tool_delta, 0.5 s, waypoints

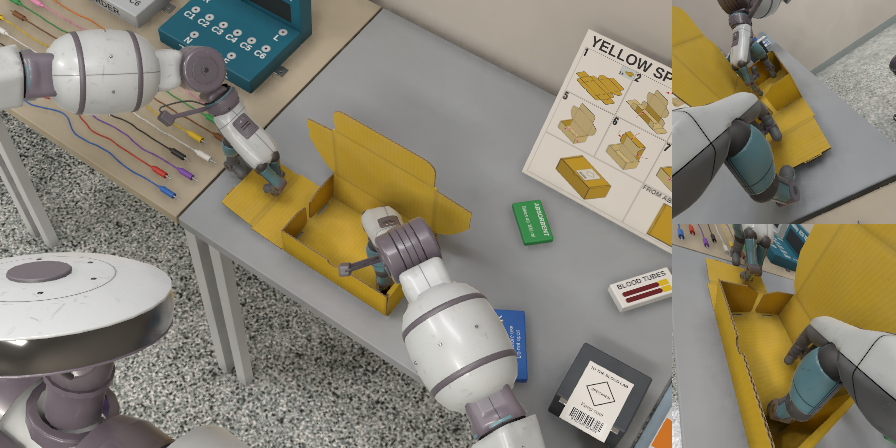R 74 1460 863, 1 100 1, -13 0 99, 44, tips 21 13 154, 21 101 155, 9 54 92. L -150 1464 1034, 6 100 -5, -80 8 59, 28, tips 24 -23 135, 25 -89 135, 9 -54 93. Base. Camera 1483, 0 84 54, 100 0 0

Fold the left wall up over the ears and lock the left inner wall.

R501499520501500500487t500508500i501495500m500500498 L501446455500501498486t500486494i500500500m500499500 B500500500
